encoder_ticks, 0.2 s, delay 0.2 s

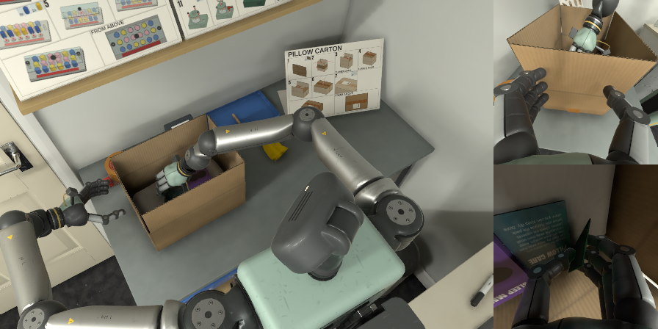R joints 90 4 -103 77 -44 -7 74, 627 176 111, 32 48 -82, -6 87 49, 1, tips 0 -9 145, 23 19 146, 0 10 148, -23 1 144. L joints 81 66 -85 68 -64 64 114, 585 346 226, 13 -92 -37, -99 -15 1, 89, tips 0 54 145, 23 -53 147, 0 -53 146, -23 -53 147. Torso joints 737. Camera -100 259 1258, 49 -27 -83, -48 -88 1
3075,2095,878,2922,1551,1969,2885,1,0,-9,145,23,19,146,0,10,148,-23,1,144,2974,2796,1079,2820,1323,2776,3346,89,0,54,145,23,-53,147,0,-53,146,-23,-53,147,737

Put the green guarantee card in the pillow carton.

3075,2094,878,2921,1551,1970,2884,15,0,-19,144,23,28,146,0,19,147,-23,13,146,2974,2796,1079,2820,1323,2776,3346,90,0,54,145,23,-54,146,0,-53,146,-23,-53,147,737
